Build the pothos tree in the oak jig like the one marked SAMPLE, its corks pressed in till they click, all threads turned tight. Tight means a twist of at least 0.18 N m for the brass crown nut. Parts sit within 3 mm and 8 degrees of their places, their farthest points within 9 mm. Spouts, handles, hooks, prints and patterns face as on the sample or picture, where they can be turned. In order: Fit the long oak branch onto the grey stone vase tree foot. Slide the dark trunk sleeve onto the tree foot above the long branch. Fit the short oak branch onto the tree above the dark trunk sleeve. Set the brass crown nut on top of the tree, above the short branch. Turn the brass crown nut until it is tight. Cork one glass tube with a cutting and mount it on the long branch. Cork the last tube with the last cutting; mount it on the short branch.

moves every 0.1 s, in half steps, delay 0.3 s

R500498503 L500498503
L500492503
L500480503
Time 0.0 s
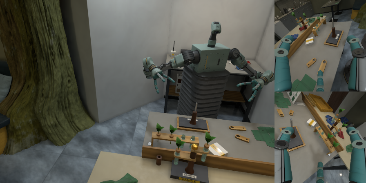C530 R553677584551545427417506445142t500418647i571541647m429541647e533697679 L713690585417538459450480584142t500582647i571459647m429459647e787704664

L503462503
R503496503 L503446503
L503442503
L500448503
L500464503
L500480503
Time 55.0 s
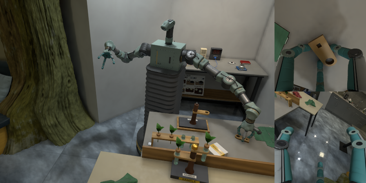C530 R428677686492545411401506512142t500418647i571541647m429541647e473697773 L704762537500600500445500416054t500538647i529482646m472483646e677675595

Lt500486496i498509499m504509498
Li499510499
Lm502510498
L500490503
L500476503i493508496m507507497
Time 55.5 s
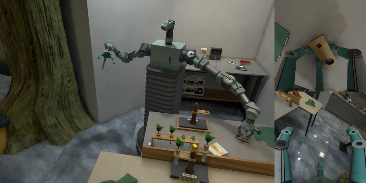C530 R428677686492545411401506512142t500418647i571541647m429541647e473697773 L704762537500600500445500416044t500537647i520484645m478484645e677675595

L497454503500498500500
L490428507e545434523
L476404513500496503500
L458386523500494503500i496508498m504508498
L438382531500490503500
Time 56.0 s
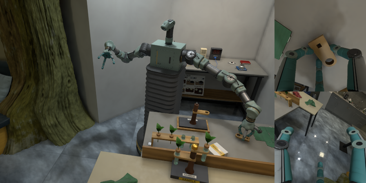C530 R428677686492545411401506512142t500418647i571541647m429541647e473697773 L704758537500600500445500416043t500537647i519484644m480484644e679672596

L421384537500486500500
L408392541500484500500
L400400544500484500500
L393408548499484501500
L388414550499484501500i496509498m503509498
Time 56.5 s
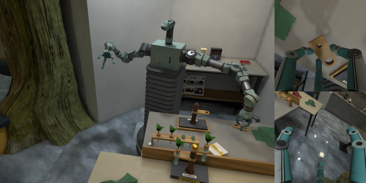C530 R428677687492545411401506512142t500418647i571541647m429541647e473697773 L694736541500600500451500413042t500537647i519484644m480484644e691656607

L386420552500484503500
L383426552501482501500
L381430554501482501500
L378434554500482500500
L378438554499484501500
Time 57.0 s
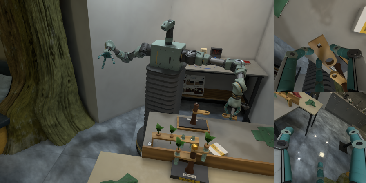C530 R428677686492545411401506512142t500418647i571541647m429541647e473697773 L672718551500600499461499408042t500537647i519484645m480484645e697650616

L377442555499484501500i497510497m503510497
L377446555500484503500
L376450557501484501500
L373454557501484501500
L373460557500486500500e443506424
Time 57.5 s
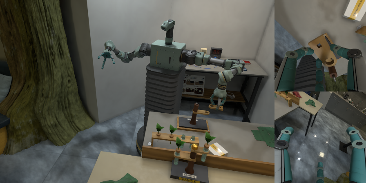C530 R428677686492545411401506512142t500418647i571541647m429541647e473697773 L647706561500600498472498404042t500537647i519484645m480484645e696650614

L377470555500488500500e438504421
L387484551500492500500e436506425
L411500541501494501500e442508439
L441516528i498510498m502509498
L469520517
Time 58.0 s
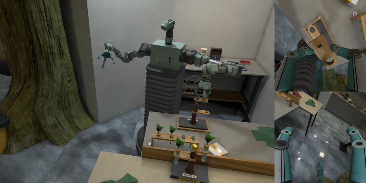C530 R428677686492545411401506512142t500418647i571541647m429541647e473696773 L624698571500600498482498402042t500537647i519484644m480485644e687651601

hold
hold
hold
hold
hold
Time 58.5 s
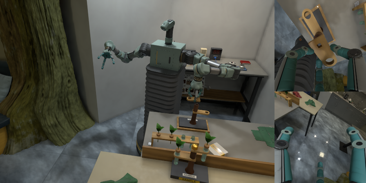C530 R428677687493545411401506511142t500418647i571541647m429541647e473697773 L611700577500600498484498401042t500537647i519484645m480485644e679653593

hold
hold
L504498501
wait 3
Li499510498m501510498
hold
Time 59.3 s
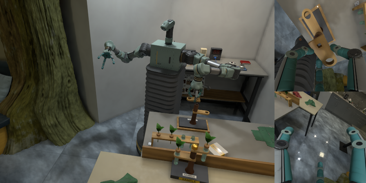C530 R428677687493545411401506512142t500418647i571541647m429541647e473697773 L611701577499600498484498401042t500537647i519485645m480485644e679653593

hold
L501502501
L501506501
L500510503497500500500
L501512504
L501512504
L501514504499500499500
L500514503
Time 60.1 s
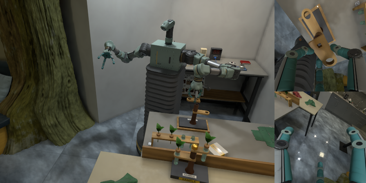C530 R428677687493545411401506512142t500418647i571541647m429541647e473697773 L611702577499600498484498401042t500537647i520485645m480485644e679654593

L500514503
L500512503
L501512501
L501512501i500511498m500509498
L503514503
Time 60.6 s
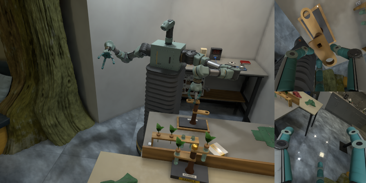C530 R428677687493545411401506512142t500418647i571541647m429541647e473697773 L611705577500600497484497401042t500537647i520485645m480485644e679655593

L503514503
L503512503i494506497m505506497
L501496501
hold
hold
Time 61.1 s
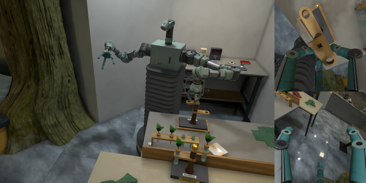C530 R428677687493545411401506511142t500418647i571541647m429541647e473697773 L611708577500600497484497401042t500538647i519486644m480485644e679656593

hold
hold
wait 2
L503496503499500504500
L503494503496500510500
L504496504494500514500
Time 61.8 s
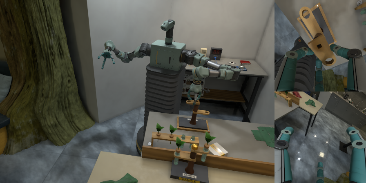C530 R428677687493545411401506511142t500418647i571541647m429541647e473697773 L611707577500600497484497401041t500537647i518484644m481484644e679656593

L504500504494500514500
L503504503496500510500
L501506501
L501506501
L501506501
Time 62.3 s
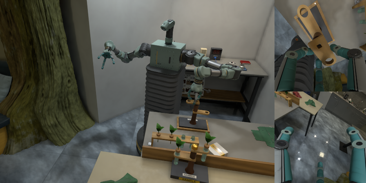C530 R428677687493545411401506511142t500418647i571541647m429541647e473697773 L611707578493600495485494401041t500537647i518484644m481484644e682655596

L501504501
L501504501
hold
hold
L501500501
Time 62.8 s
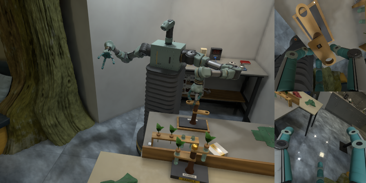C530 R428677687493545411401506512142t500418647i571541647m429541647e473697773 L611709577492599494485493401041t500537647i518484644m481484644e684656598

hold
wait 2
L501502501501500501500
L501506501t500487497i496506498m504506498
L501506501t500492498i502503500m498503500
L501504501t500502499i513496502m488497502
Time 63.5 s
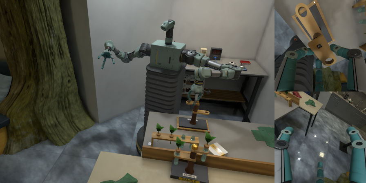C530 R428677687493545411401506512142t500418647i571541647m429541647e473697773 L611709577492599494485493401041t500537647i518484644m481484644e684656598

Lt500509500i520492503m481493503
Lt500510500i521492502m480492502
Li515495501m485495501
Lt500503500i507499500m493498500
Li502501500m498501500
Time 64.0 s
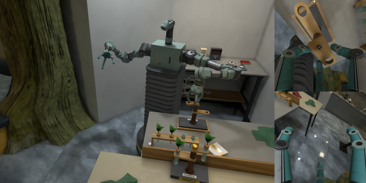C530 R428677687493545411401506512142t500418647i571541647m429541647e473697773 L611710577491599494485493401054t500539646i527481646m473481645e684656598

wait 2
L501486501m501500500
L501474501
L501454501
L501442501
L501440501
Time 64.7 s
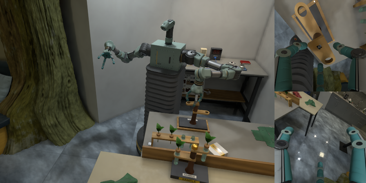C530 R428677687493545411401506512142t500418647i571541647m429541647e473697773 L611710577491599494485493401077t500546646i540477647m460477646e684656598

L501450501
L500468503
hold
hold
hold
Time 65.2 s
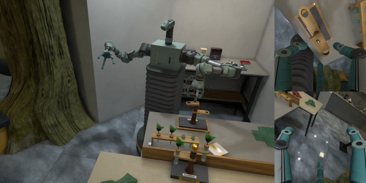C530 R428677687493545411401506512142t500418647i571541647m429541647e473697773 L611700577491599494485493401077t500546646i540477647m460477646e683654597

hold
B502495504
B507486512
B512474522
B517464530
L487496501 B522455537
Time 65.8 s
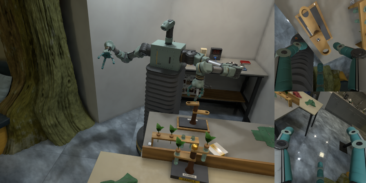C530 R428676686493545411401506511142t500418647i571541647m429541647e472697772 L611699578491599494485493401077t500546646i540477647m460477646e683653597

B526448544
B530442550
B532438553
B533436555
B533436555
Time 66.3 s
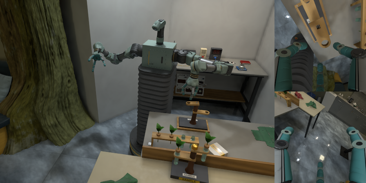C530 R406677668504545411400506499142t500418647i571541647m429541647e444697761 L601699583492599493497493400077t500546646i540477647m460477646e672653609

B532437554
B531440551
B528445547
L506498503499500501500 B525452542
B520460534
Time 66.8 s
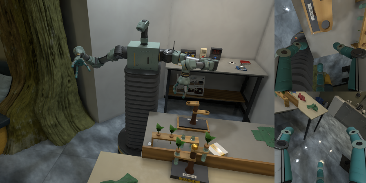C530 R378677635521545413402506480142t500418647i571541647m429541647e399697734 L586699588494599492516493402077t500546646i540477647m460477646e651653628

B515469526
L507500504 B509480517
B504490509
B504494506
B510490511
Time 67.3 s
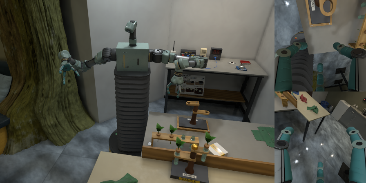C530 R364677612531545416405507469142t500418647i571541647m429541647e370697710 L576699589495599491527493404077t500546646i540477647m460477646e634653639

B520482522
B529473532
B537465541
B543459548
B548455553
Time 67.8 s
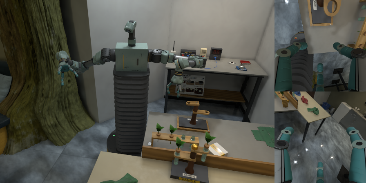C530 R364675605534544417407505465142t500418647i571541647m429541647e362697700 L576699591494599490532492406077t500546646i540477647m460477646e630653640

B551452557
B553451559
B553451559
B551453557
B548456553
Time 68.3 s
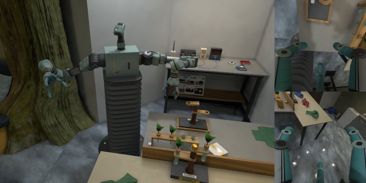C530 R356677561547545424414506450142t500418647i571541647m429541647e341697656 L568699582496599490547493412077t500546646i540477647m460477646e614653641

B543460548
B537465541
B529472533
B520481523
B511489513
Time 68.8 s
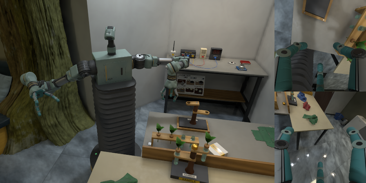C530 R359677508562545436426507433142t500418647i571541647m429541647e326697603 L562699572499599490564493423077t500546646i540477647m460477646e597653641

hold
hold
hold
hold
hold
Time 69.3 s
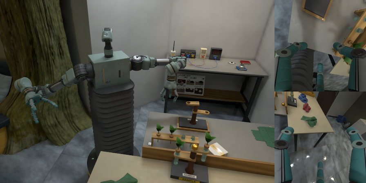C530 R363677494566545439430506429142t500418647i571541647m429541647e323697583 L561699570499599489568493427077t500546646i540477647m460477646e590653641

hold
hold
hold
hold
hold
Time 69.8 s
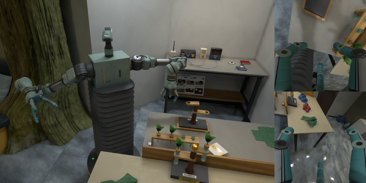C530 R363677494565545439430506429142t500418647i571541647m429541647e323697582 L562699570499599489568493427077t500546646i540477647m460477646e591653639

hold
hold
hold
L499500490t500501500i501499500m499500500
L497502475500502500500
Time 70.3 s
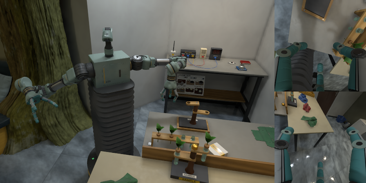C530 R363677494565545439430506429142t500418647i571541647m429541647e323697582 L562699570499599489568493427077t500546646i540477647m460477646e591653639

L496506445500506500500
L494510418501512499500
L491516390503522500500
L490520371504534499500
L490522363504542499500
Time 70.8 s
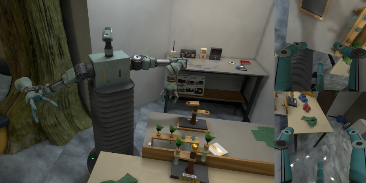C530 R363677494565545439430506429142t500418647i571541647m429541647e323697582 L561700565499599489567493426078t500547646i541476647m459477646e591654635

L490524360504548499500
L491526361503550497500
L490530363503550497500
L490536366504550496500
L490540366504550496500
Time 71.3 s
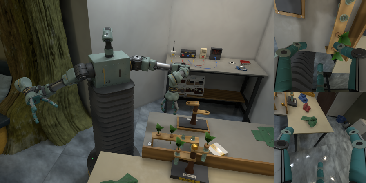C530 R363677494565545439430506429142t500418647i571541647m429541647e323697582 L559704538497600494546496411078t500547646i541476647m459477646e590657609

L491548367504550496500
L491554370501550496500
L491566378501548496500
L494578390501546496500
L494588412501536496500
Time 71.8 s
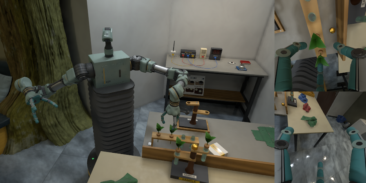C530 R363677494565545439430506429142t500418647i571541647m429541647e323697583 L557713510497600499512499401078t500547646i541476647m459477646e580657582

L497592438500526497500
L499580465
L501560484499508499500
L500534497
L500514503
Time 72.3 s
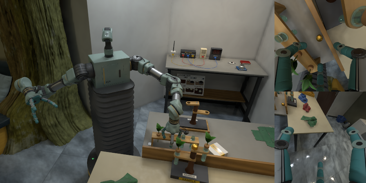C530 R362677494565545439430506429142t500418647i571541647m429541647e323697583 L556729490499600501485501401078t500547646i541476647m459477646e563662561

hold
hold
hold
L503508503
L503520503
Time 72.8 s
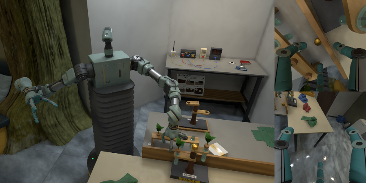C530 R362677494565545439430506429142t500418647i571541647m429541647e323697583 L556736489500600501483501402078t500547646i541476647m459477646e560667559

L503540503
L501554501497498500500
L500564503
L500566503
L500564503
L500560503
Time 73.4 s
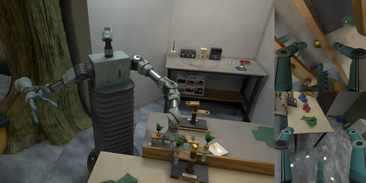C530 R362677494565545439430506429142t500418647i571541647m429541647e323697583 L556742489500600500483500401078t500547646i541476647m459477646e559670559

L501552504
L500538503
L500530503
L500522503
L500514503
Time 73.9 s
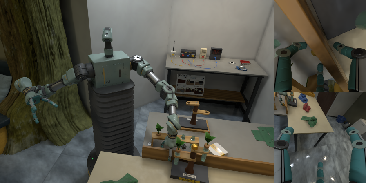C530 R362677494565545439430506429142t500418647i571541647m429541647e323697583 L556755489500600500484500401078t500547646i541476647m459477646e554678558

hold
hold
Lt500496500i496502500m504502500
Lt500495500i496503500
Lt500495500i496503500m504502500
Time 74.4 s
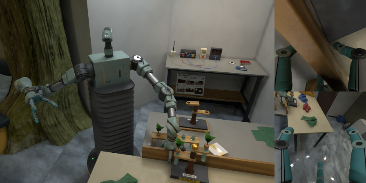C530 R362677494565545439430506429142t500418647i571541647m429541647e323697583 L556759489500600500484500401078t500547646i541476647m459477646e552680557

Lt500495500i496503500m504502500
Lt500495500i496502500m504502500
Lt500495500i495502500m504502500
Lt500495500i495502500m504502500
Lt500495500i495503500m504502500
Lt500501500i496503500m504503500
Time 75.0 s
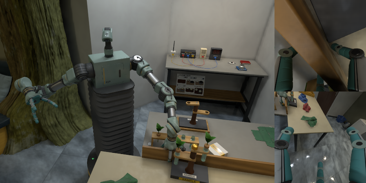C530 R362677494565545439430506429142t500418647i571541647m429541647e323697583 L556759489500600500484500401066t500540647i536480647m464479647e552680557

Lt500501500i496503500m504503500
Li496503500m504503500
Li495502500m504502500
Li495502500m504502500
Li495502500m504502500
